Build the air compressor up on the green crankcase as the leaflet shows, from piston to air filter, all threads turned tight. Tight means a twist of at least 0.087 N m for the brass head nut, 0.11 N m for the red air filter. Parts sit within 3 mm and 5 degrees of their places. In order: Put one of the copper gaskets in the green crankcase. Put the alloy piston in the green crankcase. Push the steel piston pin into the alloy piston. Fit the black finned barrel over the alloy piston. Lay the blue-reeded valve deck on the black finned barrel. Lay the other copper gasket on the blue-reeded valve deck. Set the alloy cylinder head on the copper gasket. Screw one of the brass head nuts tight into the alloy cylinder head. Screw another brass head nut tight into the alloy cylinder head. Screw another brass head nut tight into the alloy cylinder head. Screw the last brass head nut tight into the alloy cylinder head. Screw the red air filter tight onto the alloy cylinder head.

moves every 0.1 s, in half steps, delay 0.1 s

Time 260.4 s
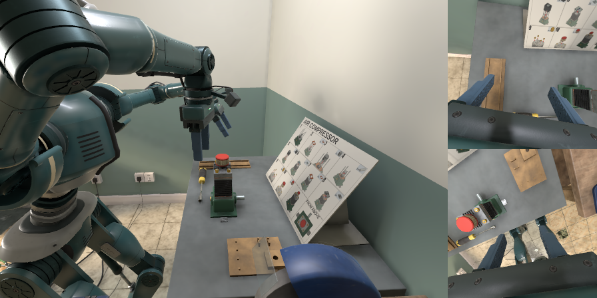C522 R483556380500600500489500401060e455497310 L503573476550586493486500401099e417540526

hold
hold
hold
hold
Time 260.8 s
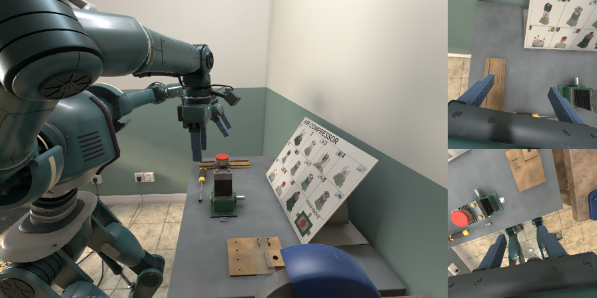C522 R483556379500600500492500400060e455497309 L503573476550586493486500401099e417540526

hold
hold
hold
hold
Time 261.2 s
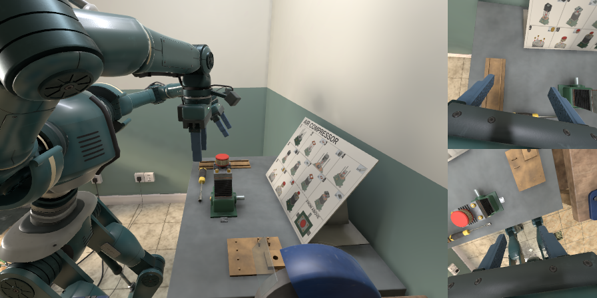C522 R483556379500600500491500400060e455497310 L503573476550586493486500401099e417540526

hold
hold
